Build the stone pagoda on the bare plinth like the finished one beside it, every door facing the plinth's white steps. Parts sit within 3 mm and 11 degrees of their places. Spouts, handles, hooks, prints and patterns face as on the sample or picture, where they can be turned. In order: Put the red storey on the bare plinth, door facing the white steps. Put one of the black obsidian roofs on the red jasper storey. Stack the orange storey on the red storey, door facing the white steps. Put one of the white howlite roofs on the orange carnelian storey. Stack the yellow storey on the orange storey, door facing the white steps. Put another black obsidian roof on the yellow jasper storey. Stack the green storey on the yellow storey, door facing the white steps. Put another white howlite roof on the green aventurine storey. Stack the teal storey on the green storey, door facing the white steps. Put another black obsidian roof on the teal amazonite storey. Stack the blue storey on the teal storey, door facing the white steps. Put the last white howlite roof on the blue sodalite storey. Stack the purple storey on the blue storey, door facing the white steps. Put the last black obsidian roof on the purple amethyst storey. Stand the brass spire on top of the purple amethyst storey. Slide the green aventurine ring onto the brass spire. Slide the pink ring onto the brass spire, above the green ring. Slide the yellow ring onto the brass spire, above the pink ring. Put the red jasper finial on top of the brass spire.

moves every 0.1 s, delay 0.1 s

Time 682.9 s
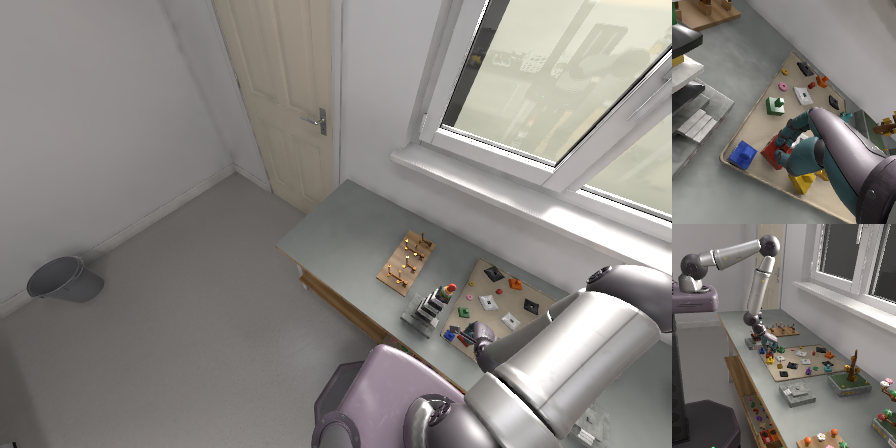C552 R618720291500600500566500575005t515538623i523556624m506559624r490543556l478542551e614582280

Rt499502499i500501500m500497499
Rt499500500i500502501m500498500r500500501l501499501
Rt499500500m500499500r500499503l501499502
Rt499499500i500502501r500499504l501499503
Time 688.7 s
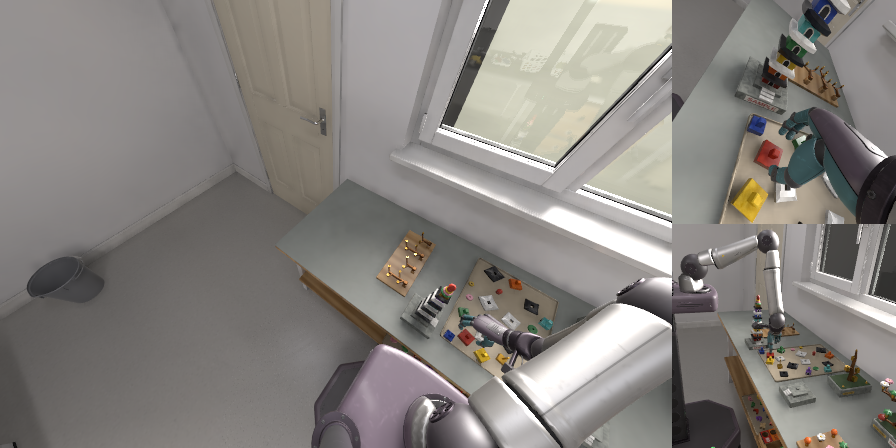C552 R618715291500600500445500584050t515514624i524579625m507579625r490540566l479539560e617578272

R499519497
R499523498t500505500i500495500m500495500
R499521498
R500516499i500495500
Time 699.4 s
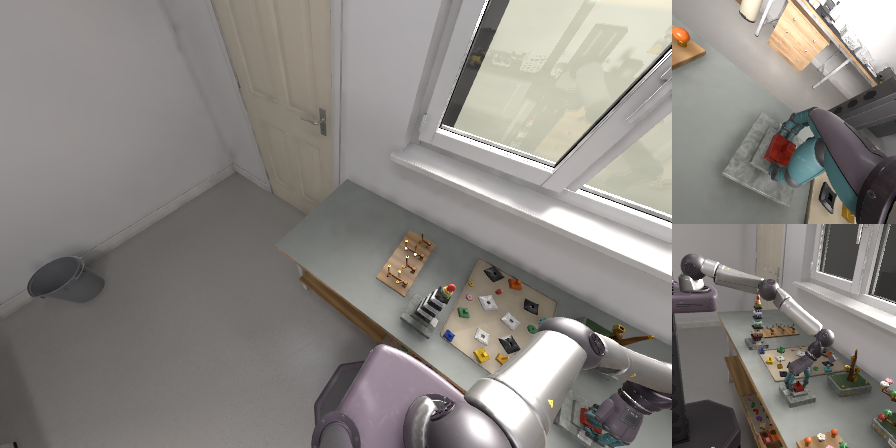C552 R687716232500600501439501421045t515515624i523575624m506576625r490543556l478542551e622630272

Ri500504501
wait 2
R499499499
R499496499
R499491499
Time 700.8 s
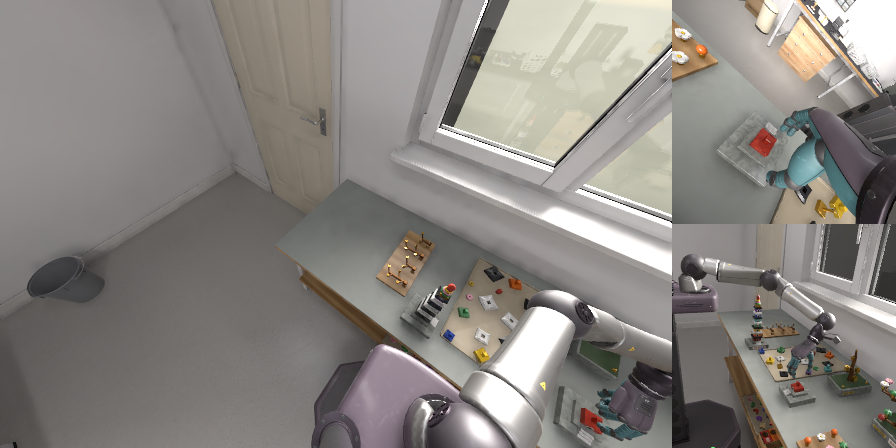C552 R686700244500600502458501409068t515505624i523588626m506588626r490541563l478540557e613619288

R491497559499461499500r500499503
R491499559499460499500r500499501l501500501
R491501558500460500500r500499501e453496537
R491502558500460500500
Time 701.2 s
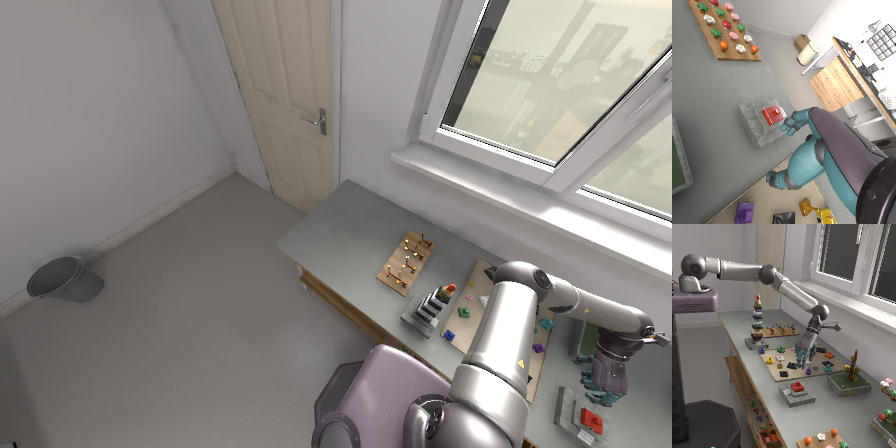C552 R684699262500600501501501400068t515505624i523588626m506588626r490540566l479540559e598617302

R491502558500460500500l500499501
R491502558500460499500
R491502558500459499500
R491503558500459499500
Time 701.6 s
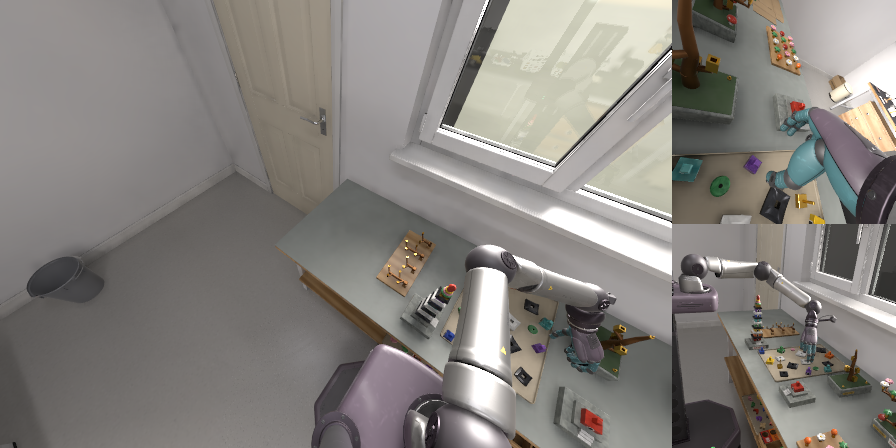C552 R682700279499600501539501408068t515505624i523588626m506588626r490540566l478539560e588615309

R492502558500460500500e469489513
R492502558500460500500
R492502557500460500500
R492503557500460499500
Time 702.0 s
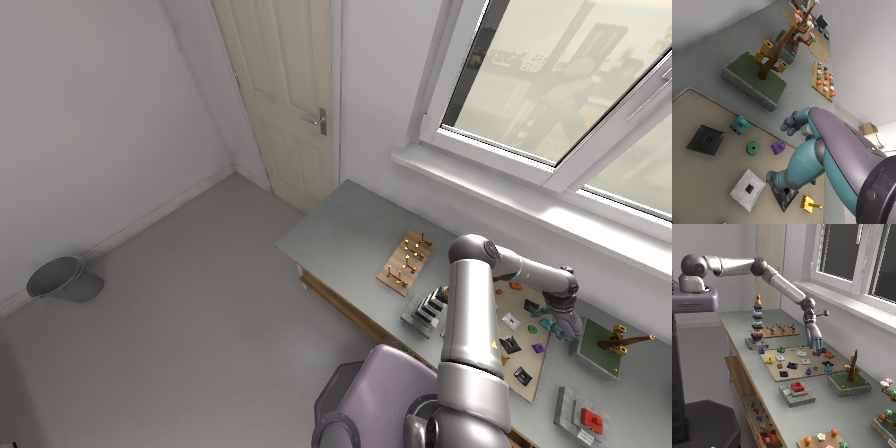C552 R679701298499600500576501435068t515505624i523588626m506588626r490540566l478539560e578611314

R492502557501460499500
R492502558501460499500
R492502558501460500500
R492503557500459500500
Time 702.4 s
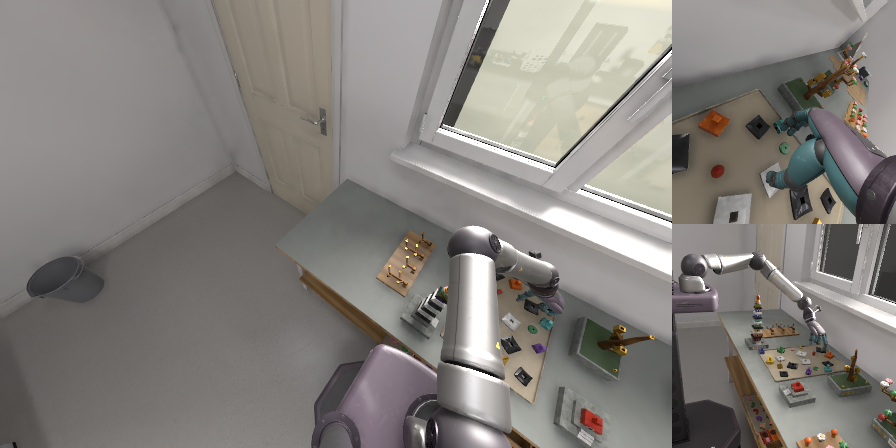C552 R677702319499600500598501480068t515505624i523588626m506588626r490540566l478539560e576602314

R492504558500460499500
R492507561501461499500
R492510561501466499500
R493515558501474500500
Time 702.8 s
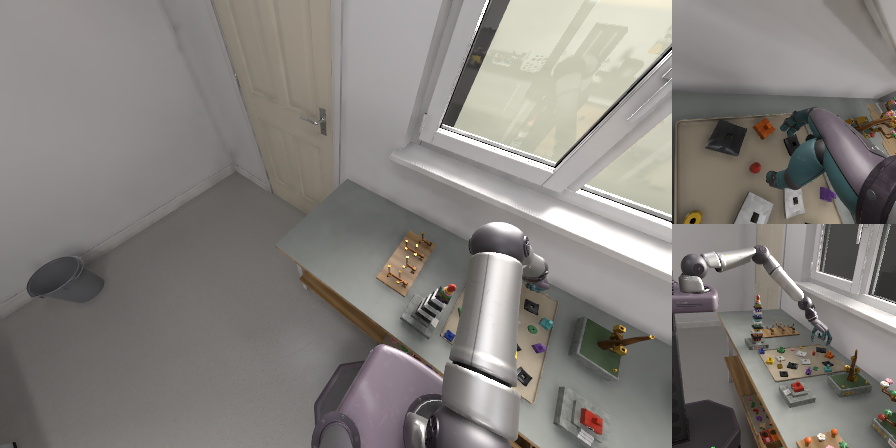C552 R674705339500600499597500523068t515505624i523588626m506588626r490540566l478539560e585595309

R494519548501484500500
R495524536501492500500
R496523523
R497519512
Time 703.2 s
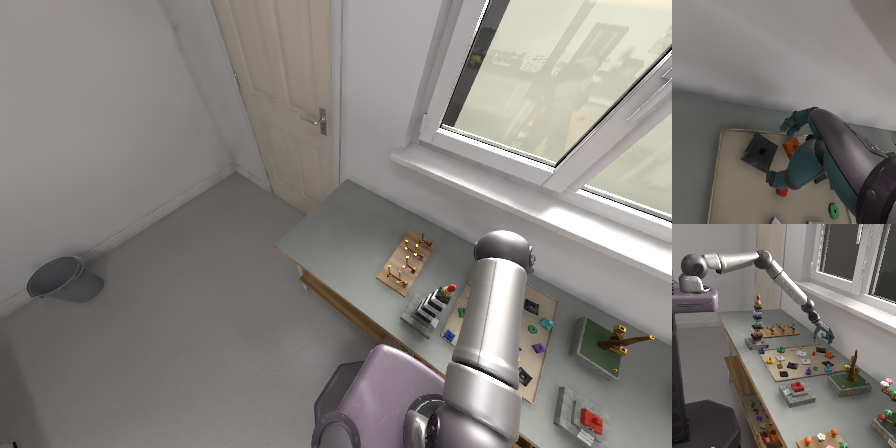C552 R673712352500600499593500537068t515505624i523588626m506588626r490540566l478539560e587604309

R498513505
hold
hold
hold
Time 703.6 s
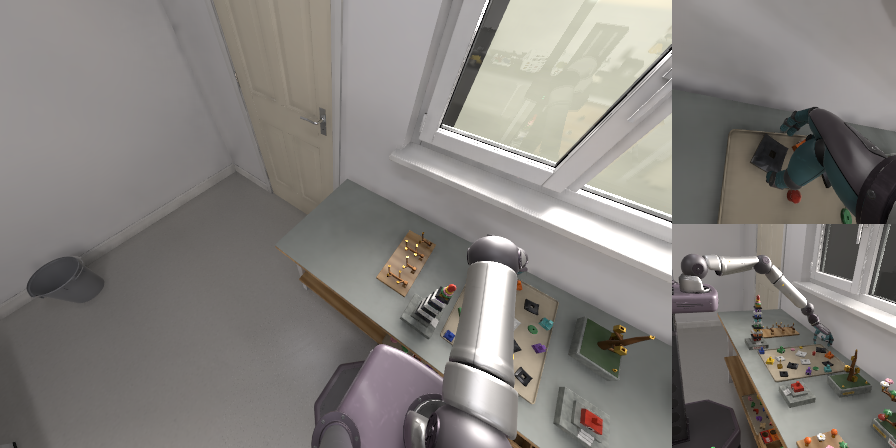C552 R672715354500600500593500537068t515505624i523588626m506588626r490540566l478539560e586607310

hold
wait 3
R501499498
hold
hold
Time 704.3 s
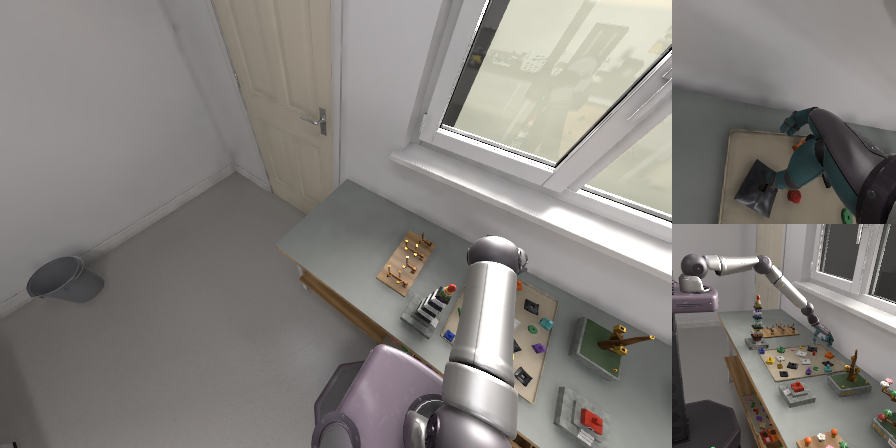C552 R672715354500600500593500537068t515505624i523588626m506588626r490540566l478539560e586607310

hold
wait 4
R498495498
R494492496
R485490491500503500500
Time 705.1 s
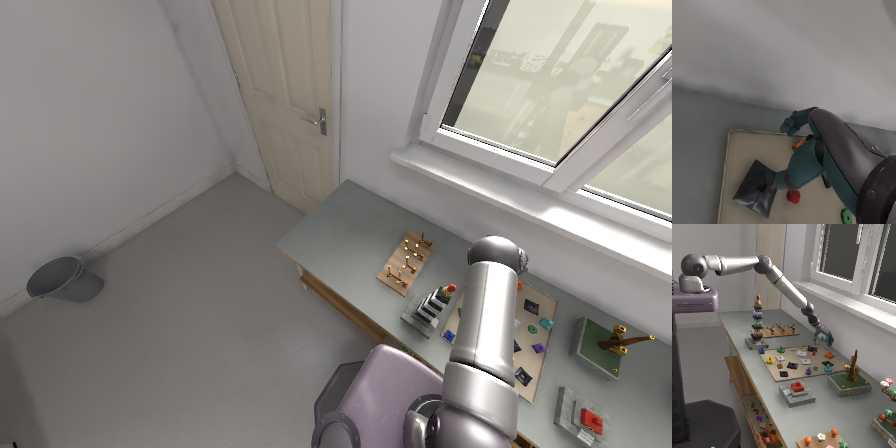C552 R672715354500600500593500537068t515505624i523588626m506588626r490540566l478539560e586607310

R476492486500507500500
R471496483500508500500
R472502483500506500500
R479506487
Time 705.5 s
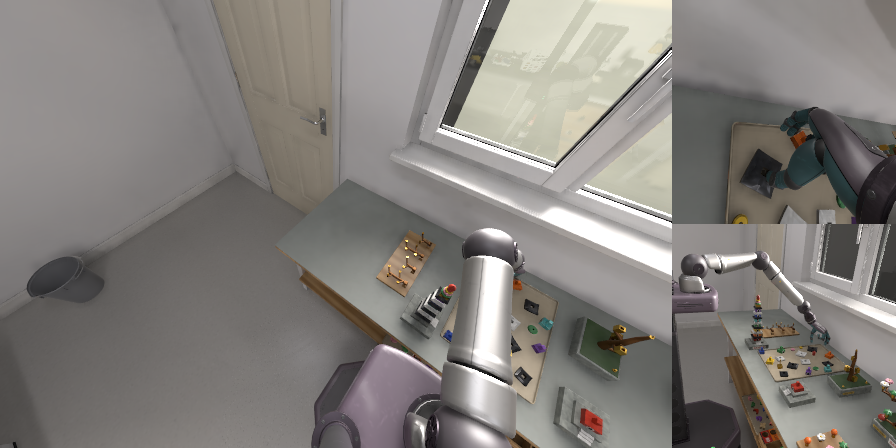C552 R665712350500600500595500531068t515505624i523588626m506588626r490540566l478539560e579601313

R487508491
R494506496
hold
hold
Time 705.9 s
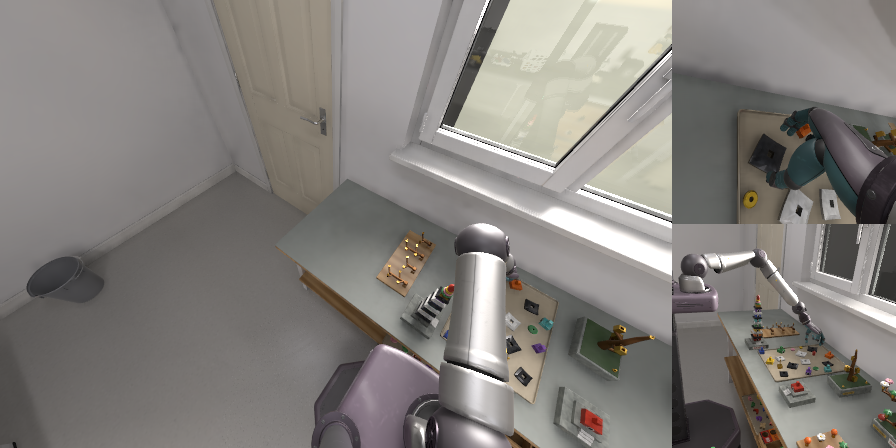C552 R661715348500600500596500529068t515505624i523588626m506588626r490540566l478539560e577600313

hold
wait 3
R500505499
R501512499
R501520499
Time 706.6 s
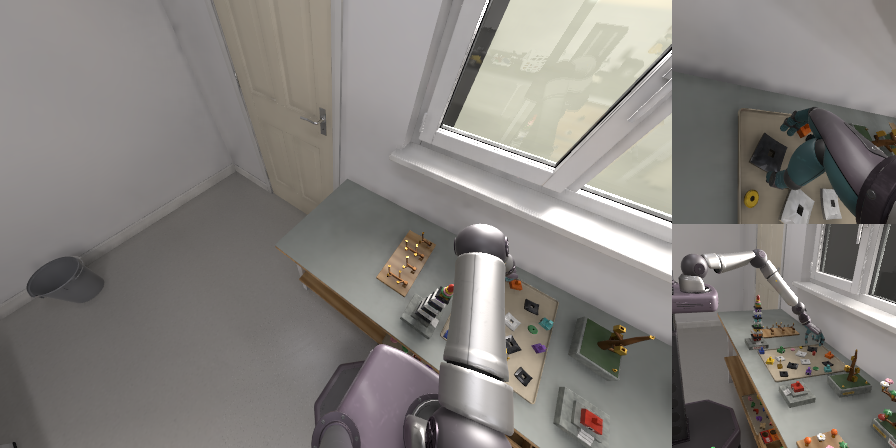C552 R661716348500600500596500529068t515505624i523588626m506588626r490540566l478539560e577602314

R501525499
R500522499
R500517499
R500509499
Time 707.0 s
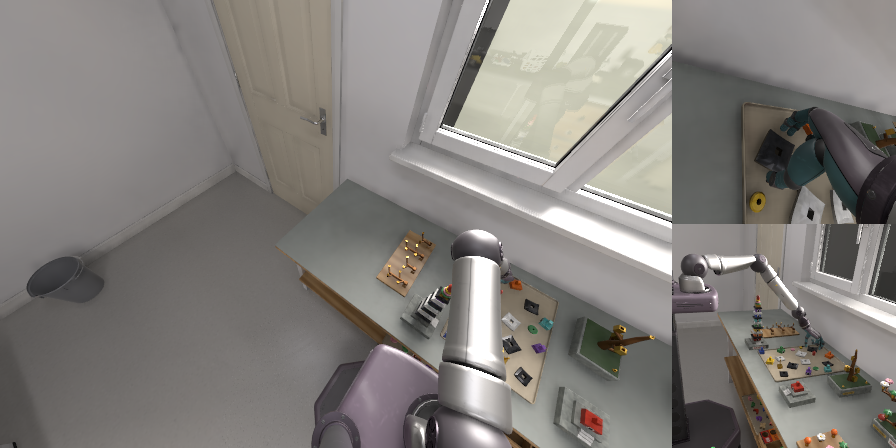C552 R661722348500600500596500529068t515505624i523588626m506588626r490540566l478539560e578607314

hold
hold
hold
Rt500506500i500496500m500495500
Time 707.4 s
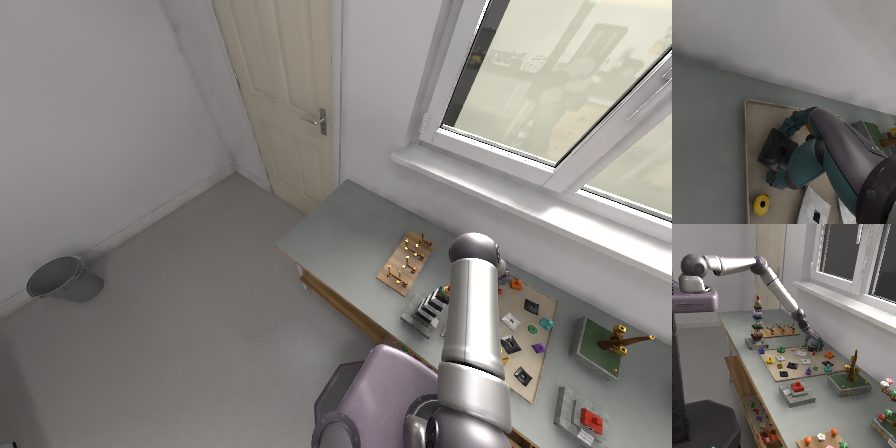C552 R661724348501600500596499529068t515505624i523588626m506587625r490540566l478539560e578610314

R499501498
Rt500506500i500496500
Rt500501500i500495500m500495500
R499501498500501501500m500495500
Ri500495500m500499500
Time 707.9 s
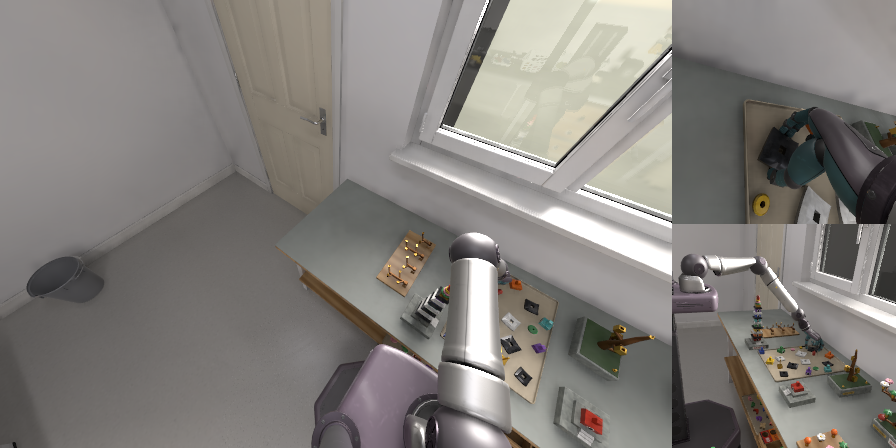C552 R661724348500600500596499529059t515509624i523582626m506584625r490540566l478539560e578610314

Rt500503500i500499500m500499500
Rt501509500i500498500m500497500r500501498l501500499
Rt501514499i500496499m500494499r500500497l501500497
Rt501514499i500494499m500493499
Rt501513499i499492499m500493499r500500497l501500497
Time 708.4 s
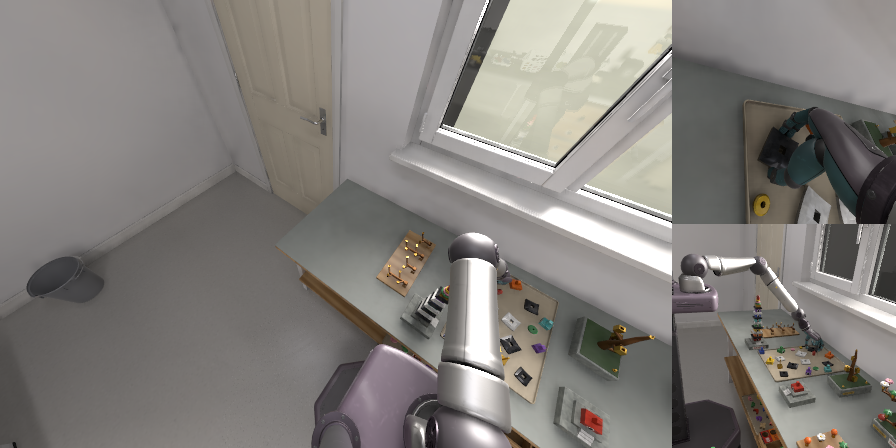C552 R661724348500600500596500529056t515511624i524582625m507583625r490540564l479539558e578610314

Rt501513499i499491499r500500497l501501497
hold
Rt501514499r500500497l500500498
Ri499492500l500500498
hold
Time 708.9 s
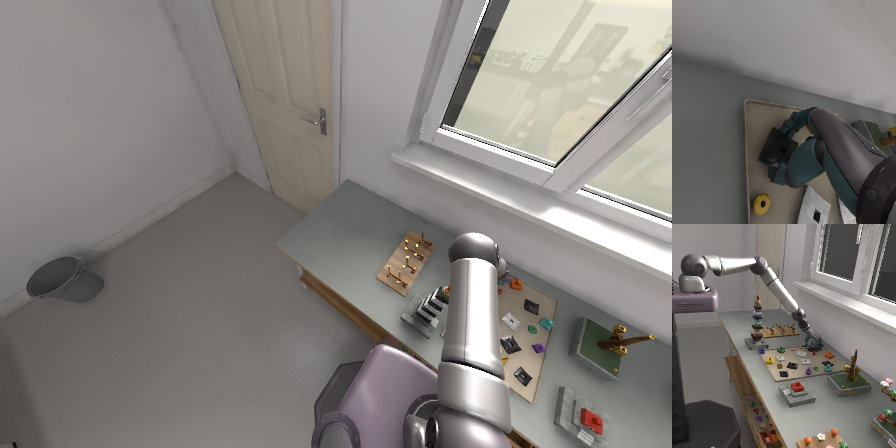C552 R661724348500600500596500529055t515511624i524581625m507582625r490540559l479540553e578610314

R499498498r500501498l500501498
R499494498
R500485498
R500474499r500501498l500501499
R500469499
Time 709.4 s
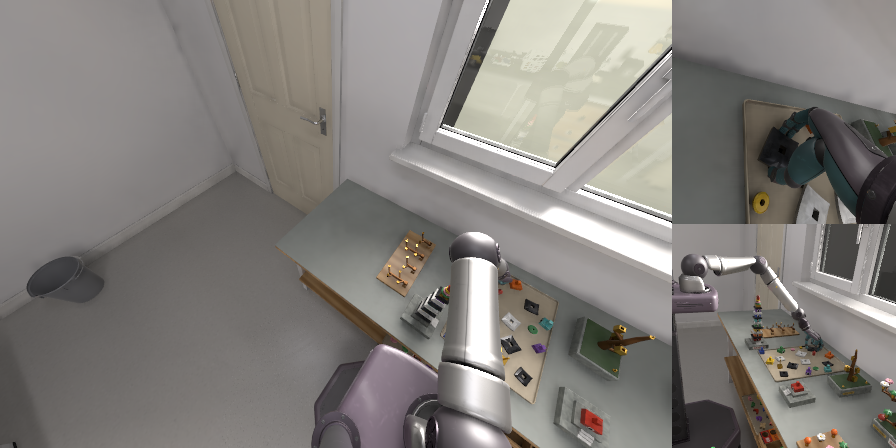C552 R661722347500600500596500528055t515512624i523581626m507582625r490541558l479541552e577606314

R500472499
R500481499r499502499
R500489499
hold
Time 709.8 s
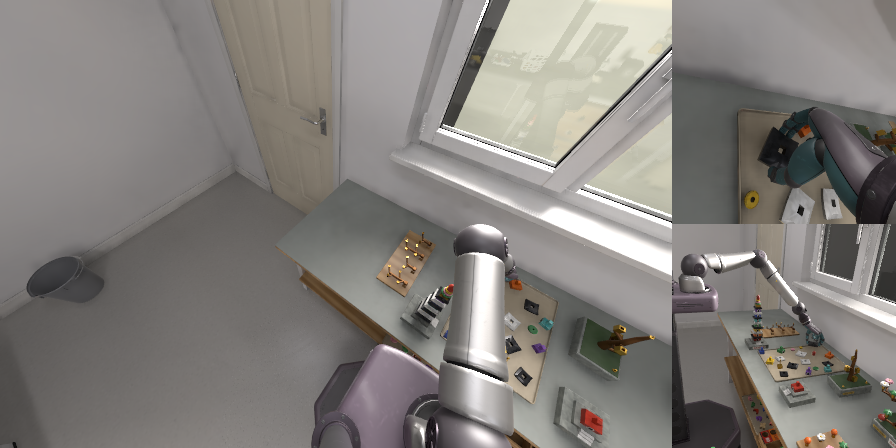C552 R661714348500600500596500528055t515512624i523581626m507582625r490542556l478541551e577600314

hold
hold
hold
R501493496
R502487492
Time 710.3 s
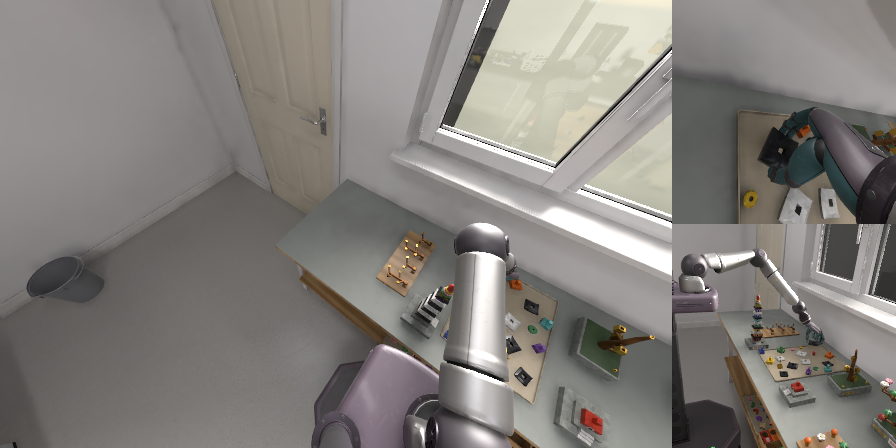C552 R661714348500600500596500528055t515512624i523581626m507582625r490543556l478541551e577599313

R505479478
R509475462500502500500
R514474443500508500500
R517477429500514500500
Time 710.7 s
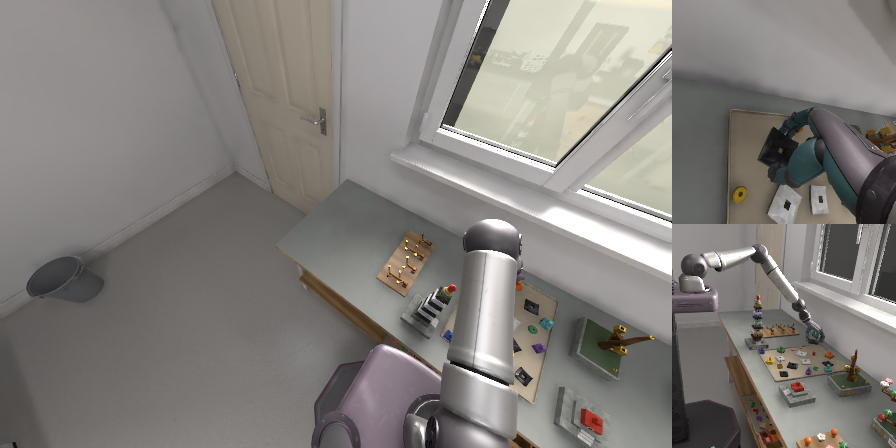C552 R663707340500600500596500527055t515512624i523581626m507582625r490543556l478541551e581589309

R518481420500519500500
R519483416500522501500
R520485415501524501500
R520486414501525501500
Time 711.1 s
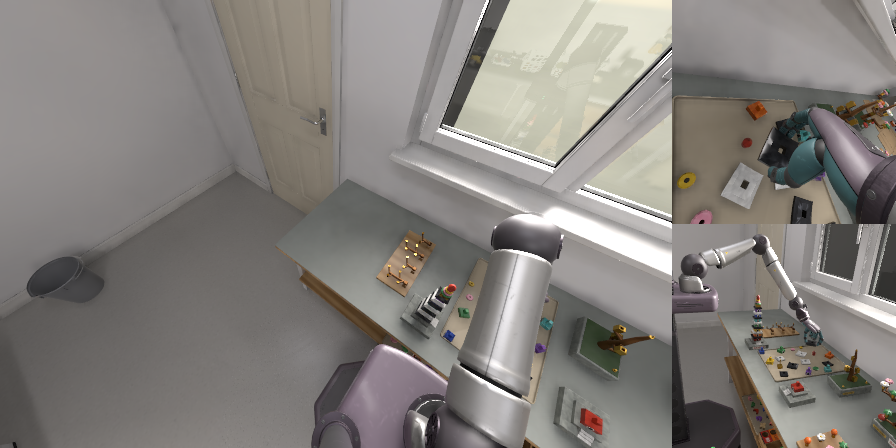C552 R668702319500600500599500511055t515512624i523581626m507582625r490543556l478541551e585582305

R520487415500526500500
R520487415500526500500
R519487415500526500500
R519486414500525500500
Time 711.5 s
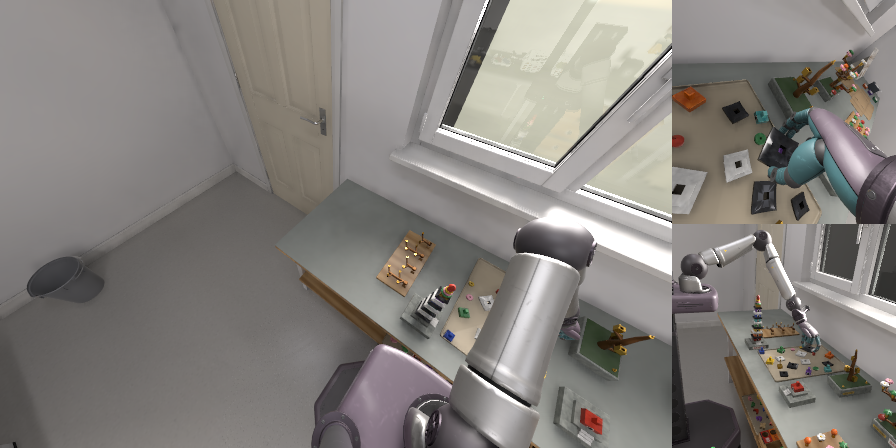C552 R675697289500600501598501479055t515512624i523581626m507582625r490543556l478541551e592577299

R519487415500525500500
R519488415500525500500e521509488
R519492419500523500500
R518497423500520499500
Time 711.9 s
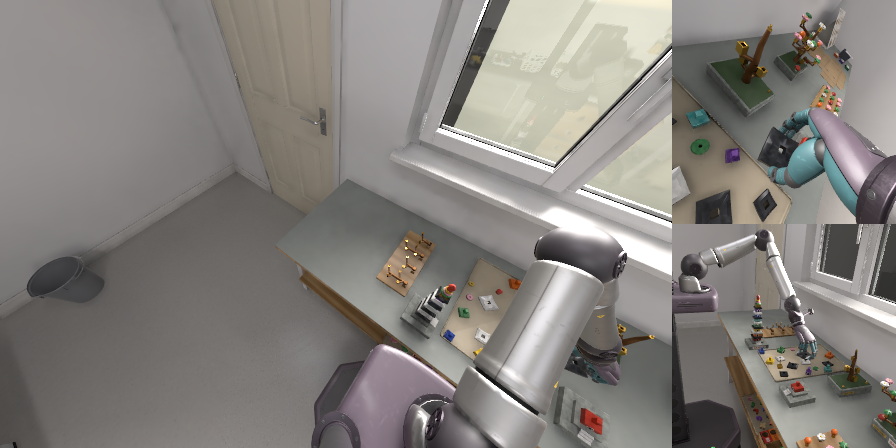C552 R681693262500600502588501452055t515512624i523581626m507582625r490543556l478541551e600578294

R516502432500515499500
R513508441500510500500
R509512454
R507515466
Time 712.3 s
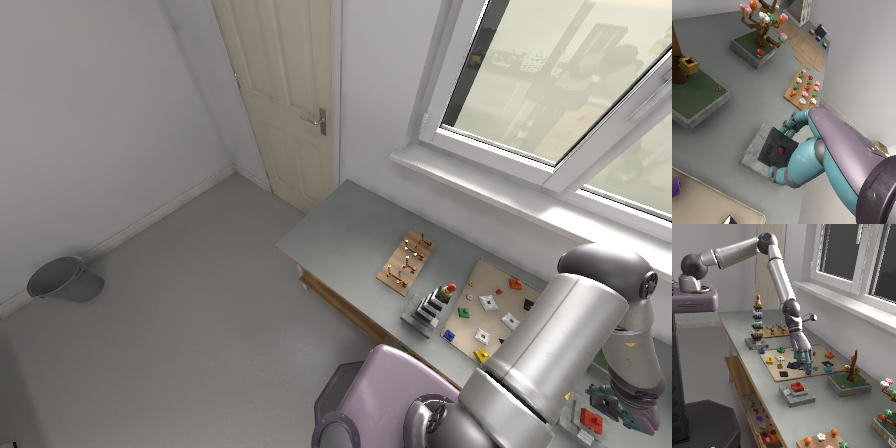C552 R685694242501600502579501439055t515512624i523581626m507582625r490543556l478541551e607580287

R504513479
R502510487
R500506494
hold
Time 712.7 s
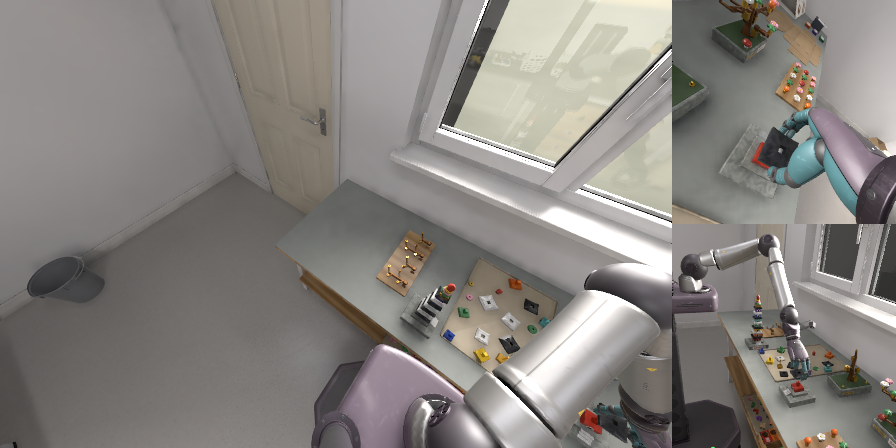C552 R687699233500600502578501438055t515512624i523581626m507582625r490543556l478541551e613582280

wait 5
R499499500
hold
hold
R499499500
hold
hold
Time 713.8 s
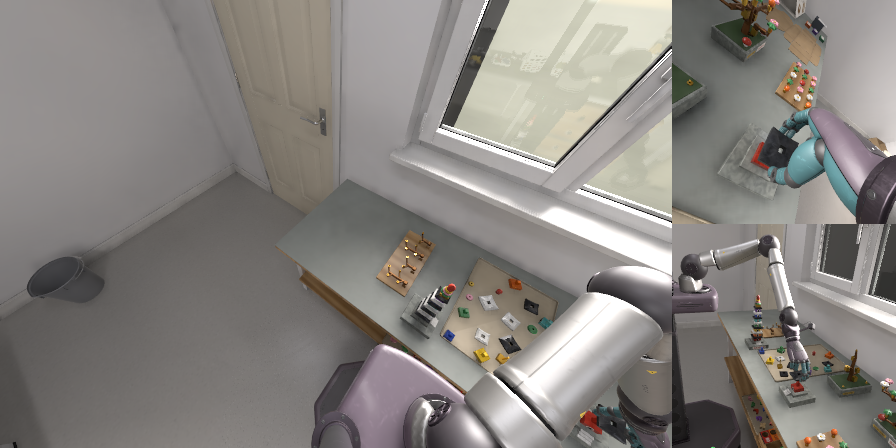C552 R687700233500600502578501438055t515512624i523581626m507582625r490543556l478541551e614582279

R499503500
R499508500
R499515500
R499518500500501499500
R499517500
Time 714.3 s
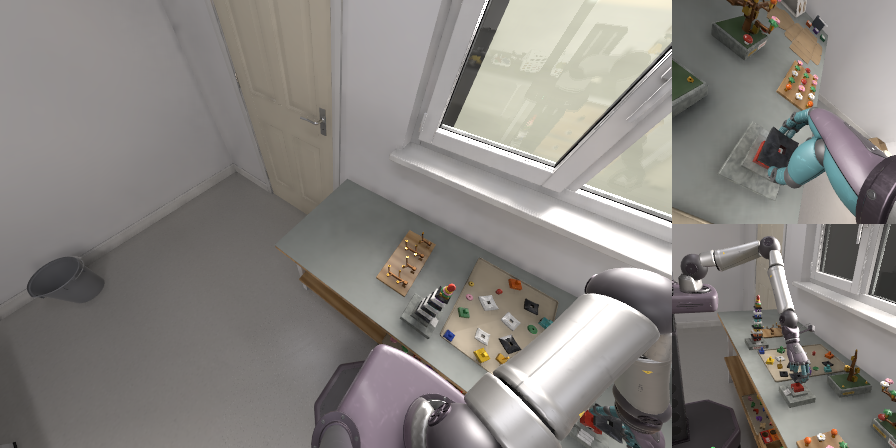C552 R687703233500600502578501438055t515512624i523581626m507582625r490543556l478541551e615584279

R499513500
R499509500
R499506500
hold
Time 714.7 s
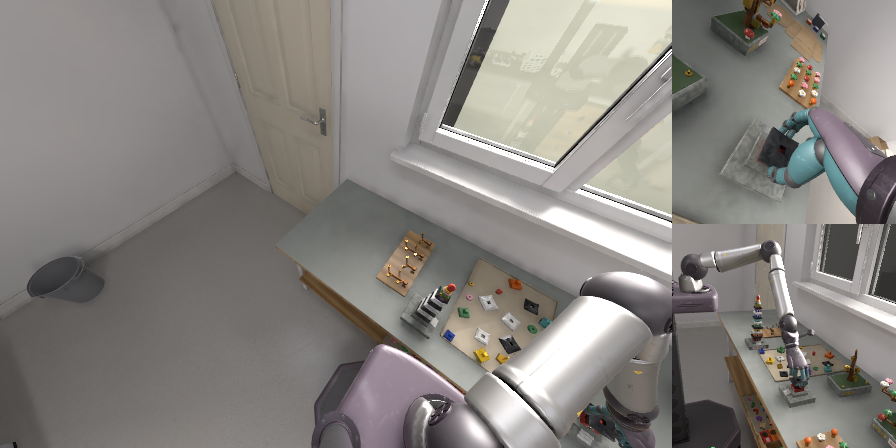C552 R687708233501600502578500437055t515512624i523581626m507582625r490543556l478541551e616588279

hold
hold
hold
R499504499
R499508499
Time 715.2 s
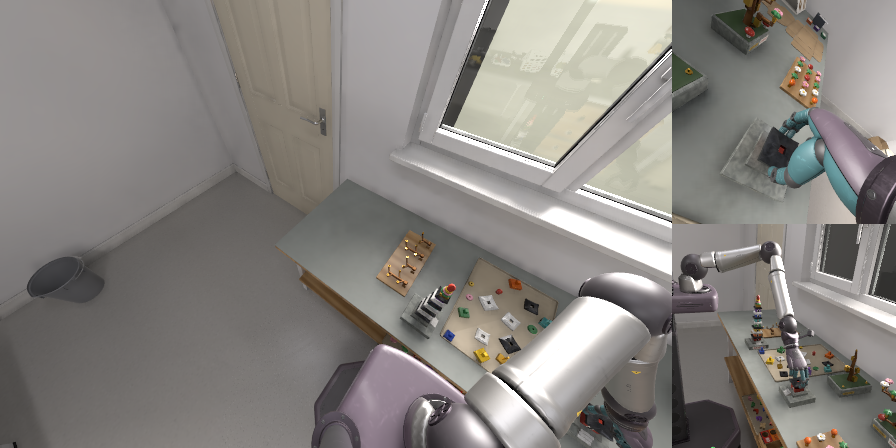C552 R687708233501600502578500437055t515512624i523581626m507582625r490543556l478541551e617589279

R499511499
R500509499
hold
R499502500
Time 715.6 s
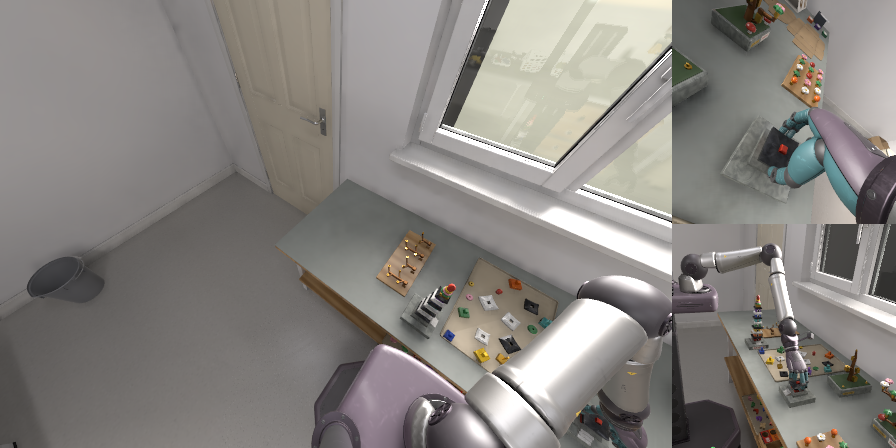C552 R687711233501600502578500437055t515512624i523581626m507582625r490543556l478541551e617591279

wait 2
Rt500507500i500496500m500498500
Rt501500500i500499500m500499500
R499501499t500498500i500502500m500502500
Rt500496500i500504500m500504500
Rt500495500i500506500m500506500r500499502l500499502
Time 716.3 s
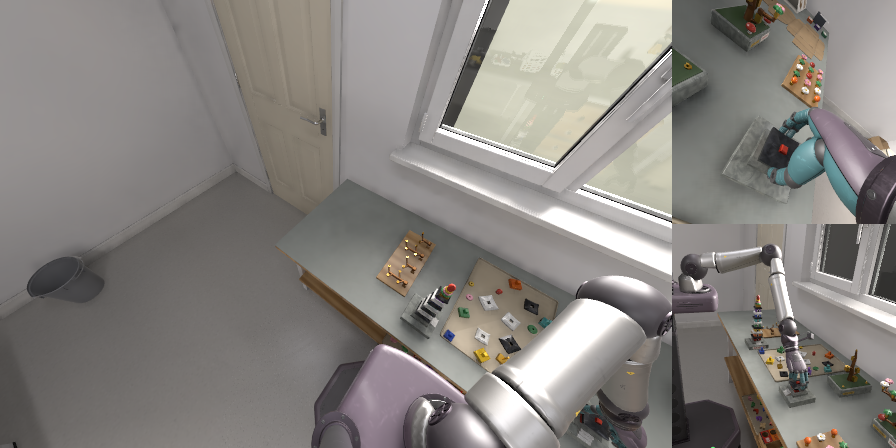C552 R687712233501600502578500437058t515509624i524583626m507583625r490543556l478541551e618592279

Rm500504500r501497503l501497503
Rt500498500r500498506l501498505
R499499500r500499504l500499503
Rl500500502
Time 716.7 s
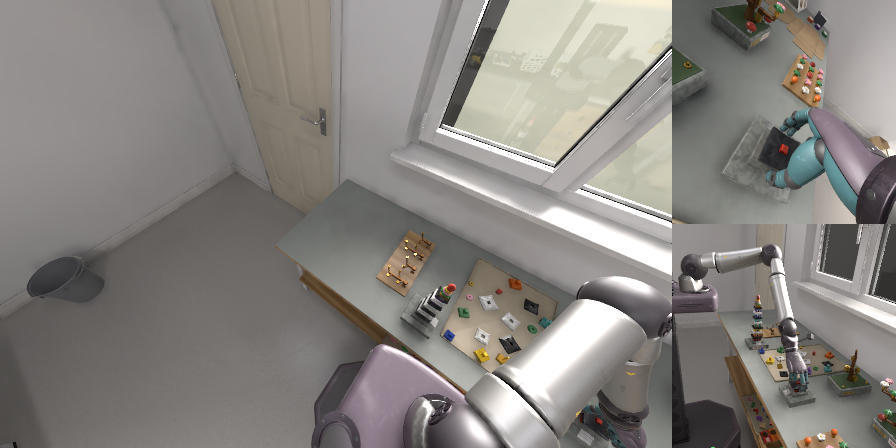C552 R687712233501600502578500437067t515505624i524588626m507588625r490540560l479539555e618592279

Rr500500502l500500502
Rr500500502
R499498499r500500502
R499495499r500500502l501500502
R499490499r500500502
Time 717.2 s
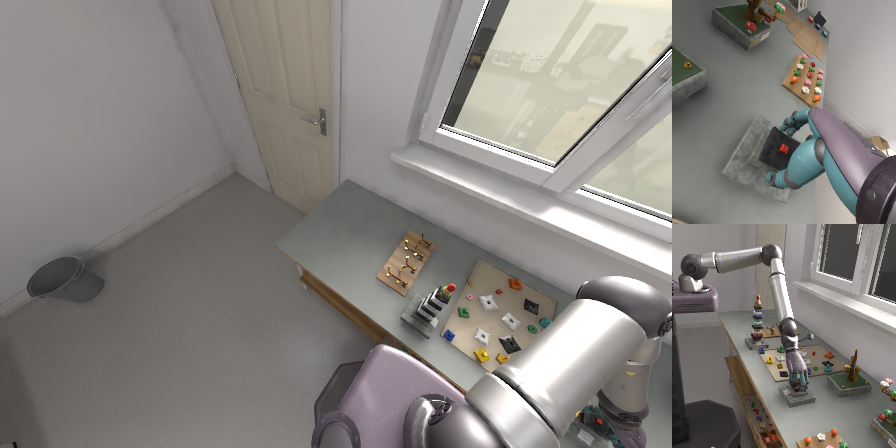C552 R687711233501600502578500437067t515505624i524588626m507588625r490540564l478539558e617591279

R499482500t500510500i500490500m500495501r500500502
R499473502500499500500l500500501
R500470511500496500500t500504500i500496500m500495500
R500472526500492500500t500503500i500497500m500495500
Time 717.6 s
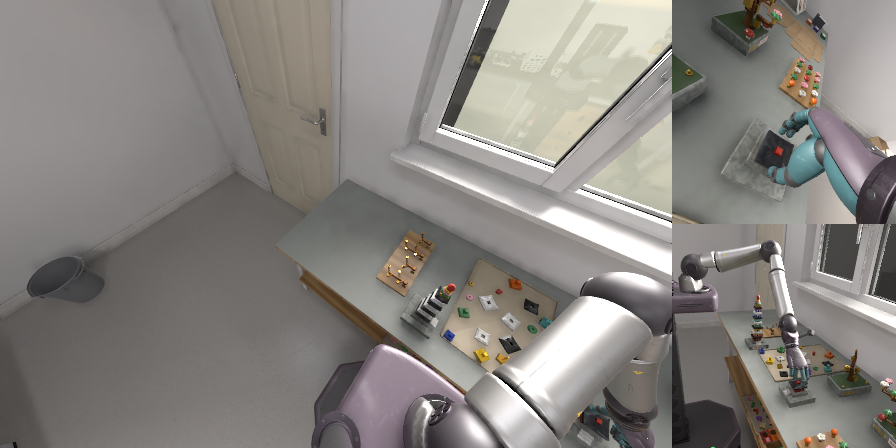C552 R687706233501600502578500437053t515513624i524579626m507583626r490540566l479539559e616588279

R500480543500484501500t501501500m500499500
R499488556500475501500t501506499i500495499m500498499r500500499l500501499
R499494563499466500500t500501500i500499500m500498500r500500501l501500500
R500498567500462500500t500506499i500497499m500495499r500500499l501500499
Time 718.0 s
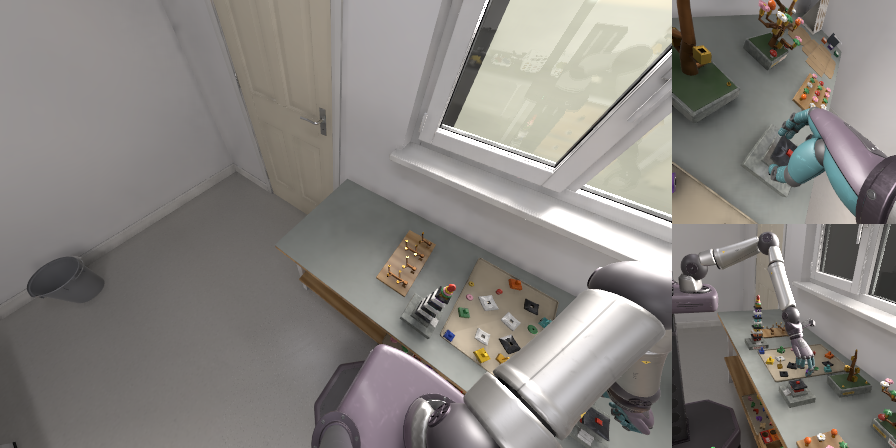C552 R687700249500600502591501458047t515517624i524577625m507580625r490540565l478539559e613577277

R501499568500460499500t500499500i500502500m500498500r500500501l500500501
R501500569501459499500i500501500
R501501569501459499500
R501502569501459500500
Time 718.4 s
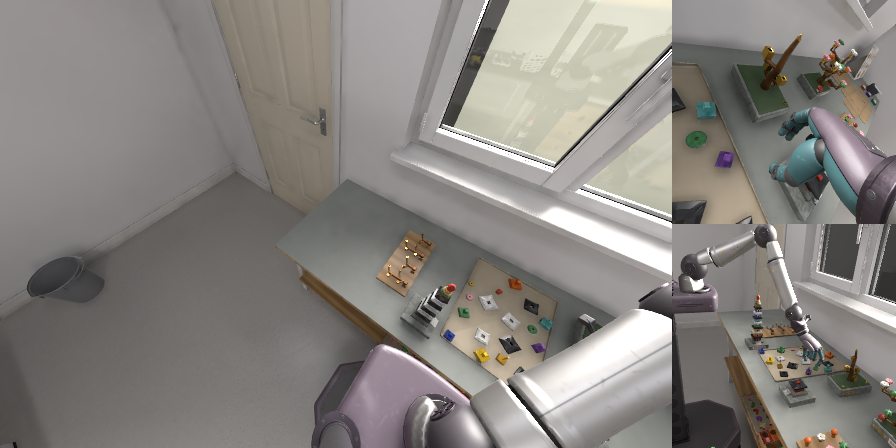C552 R688700269499600501600501496046t515517624i524578625m507578625r490540566l478539560e616572268

R501502569500459500500
R501502568500459500500
R500502567501459499500
R500502567501459499500
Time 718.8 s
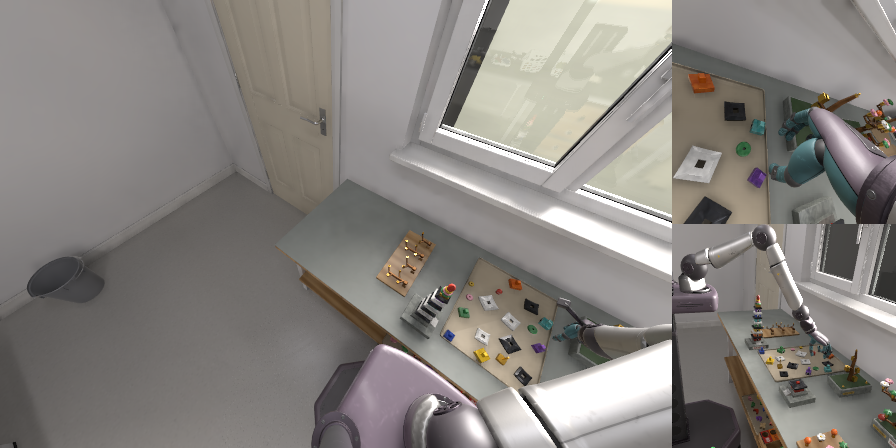C552 R688701294499600500589501546047t515516624i524578625m507578625r490540566l478539560e623576254

R500503567501459499500
R501503567501459500500
R501505567501459500500
R501508567501460500500e513569502
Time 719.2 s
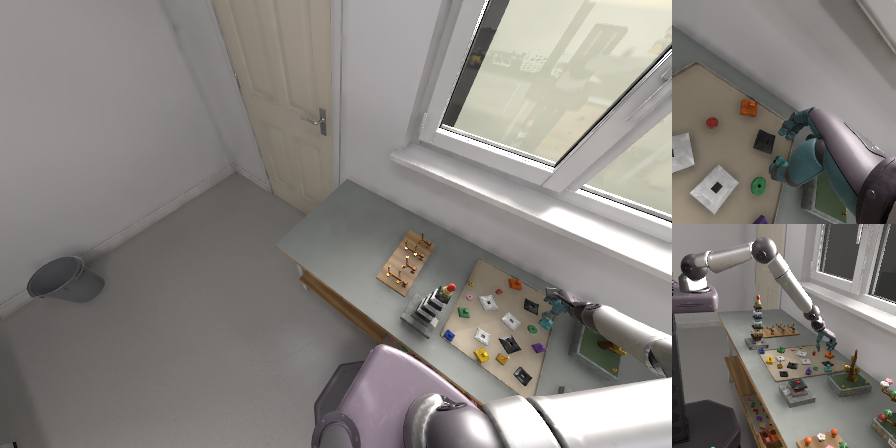C552 R689702316499600499559501581047t515516624i524578625m507578625r490540566l478539560e630590245

R501512564501466499500e506569521
R499518560501474500500
R498522549501484500500
R498525536501491500500
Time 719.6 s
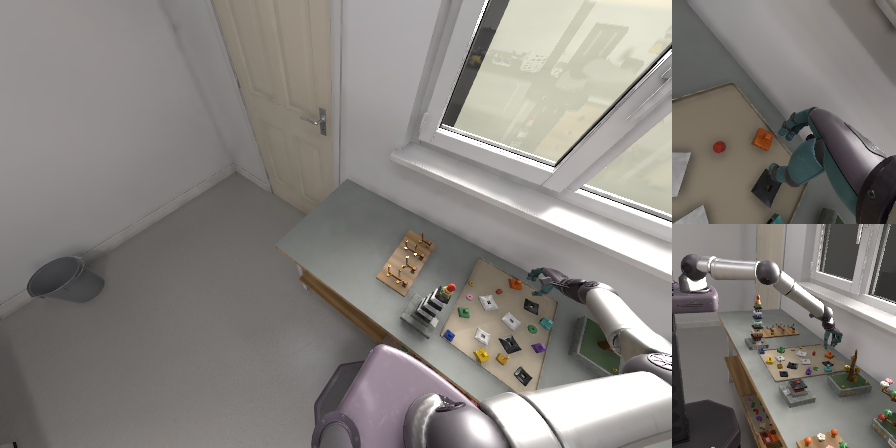C552 R689706334500600500532501595047t515516624i524578625m507578625r490540566l478539560e631606251

R499524523
R499519512
R499513505
hold
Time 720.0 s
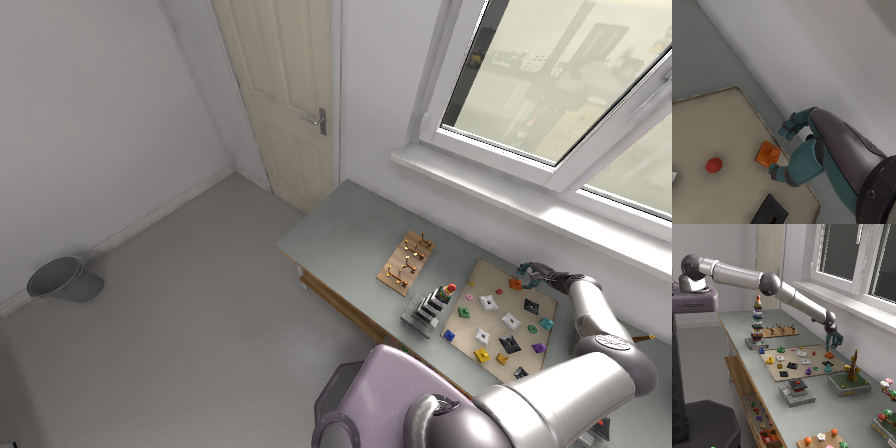C552 R689714342499600500526500596047t515516624i524578625m507578625r490540566l478539560e628620260

hold
hold
R499499500
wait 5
R500495496
R500490491500501500500
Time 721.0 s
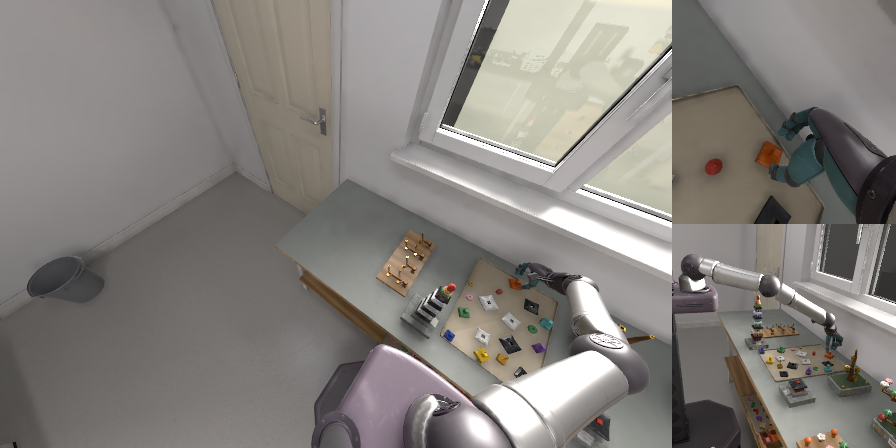C552 R689715342500600500527500596047t515516624i524578625m507578625r490540566l478539560e628622261

R502485481500505500500
R503483473500511500500
R503485472500520500500
R502489475499529500500
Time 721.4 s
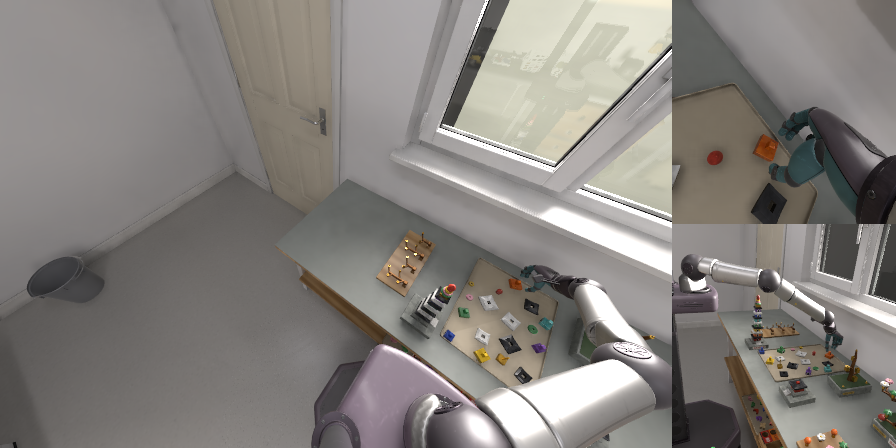C552 R690711337500600500533500594047t515516624i524578625m507578625r490540566l478539560e630616256

R501492480499535500500
R501494482500538500500
R502494482500539500500
R502493482500540500500
